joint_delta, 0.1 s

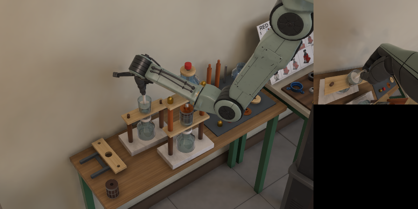R joints -19 15 89 -38 -90 67, 633 61 294, 3 -4 -100, 61 -79 5, 0, tips 20 43 148, 22 69 150, 8 54 75, -13 52 68. Torso joints 838. Base. Camera -410 994 1509, 53 -51 -68, -71 -71 -2

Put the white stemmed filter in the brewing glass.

R501499493500507504500t503512496i502489496m500500500r500499500
